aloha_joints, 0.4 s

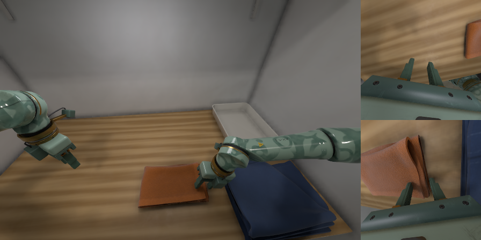R joints 94 39 -110 119 -120 63 -122, 396 -87 810, -3 31 -95, 10 -94 -31, 44. L joints 96 76 -84 121 126 -111 57, 414 352 939, 0 -1 -100, -41 -91 1, 35. Torso joints 267. Base. Head 0 40. Camera 181 0 1311, 76 0 -65, 0 -100 0
[1.671, 1.328, -1.469, 2.116, 2.200, -1.939, 1.000, 0.32, 1.639, 0.688, -1.917, 2.078, -2.087, 1.101, -2.125, 0.40, 0.267, 0.000, 0.000, 0.000, -0.001, 0.701]

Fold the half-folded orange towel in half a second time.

[1.671, 1.328, -1.469, 2.115, 2.199, -1.939, 0.999, 0.32, 1.616, 0.685, -1.923, 2.061, -2.099, 1.081, -2.126, 0.40, 0.267, 0.000, 0.000, 0.000, -0.003, 0.701]
